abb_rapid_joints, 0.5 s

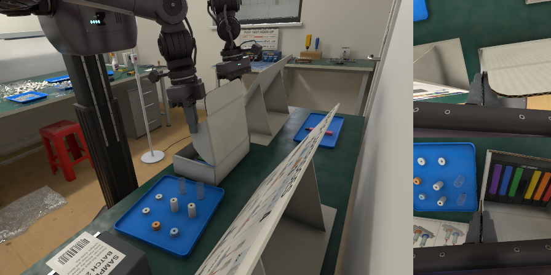R joints 92 18 -105 79 -71 -3 -48, 564 -66 976, 15 2 -99, -31 95 -3, 2. L joints 97 32 -110 88 -70 -1 -42, 556 159 992, 14 1 -99, -13 -99 -3, 2. Torso joints 823. Base. Camera 954 -471 1232, -58 67 -46, 78 63 -6
T_ROB_R: MoveAbsJ [91.6,18.3,-105.0,78.5,-71.0,-2.9,-47.9], vmax, fine, tool0;
T_ROB_R: g_MoveTo 2.0;
T_ROB_L: MoveAbsJ [97.1,31.9,-109.6,88.1,-70.3,-0.8,-41.6], vmax, fine, tool0;
T_ROB_L: g_MoveTo 2.0;
Set_torso [822.7];
Set_base [0.0,0.0,0.0];

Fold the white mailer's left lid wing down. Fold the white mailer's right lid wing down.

T_ROB_R: MoveAbsJ [88.9,20.7,-102.8,84.9,-69.6,-10.7,-30.8], vmax, fine, tool0;
T_ROB_R: g_MoveTo 0.0;
T_ROB_L: MoveAbsJ [95.6,33.9,-108.5,94.6,-68.9,-8.4,-23.4], vmax, fine, tool0;
T_ROB_L: g_MoveTo 0.2;
Set_torso [823.7];
Set_base [0.0,0.1,0.0];
